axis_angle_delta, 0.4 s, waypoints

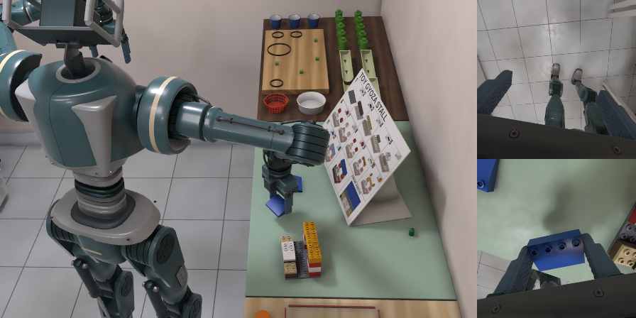R 252 -408 67, 1 -1 -100, -56 -83 1, 62. L 429 213 353, 0 0 -100, 0 -100 0, 110. Base. Camera -856 -801 1257, 69 32 -65, 37 -93 -6

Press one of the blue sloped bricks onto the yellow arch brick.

right position: -6.5 -8.4 5.7; rotation: 0.00 0.01 -1.00 24.7; gripper: 5.3
left position: 0.0 0.0 0.0
base: 0.0 0.0 0.0
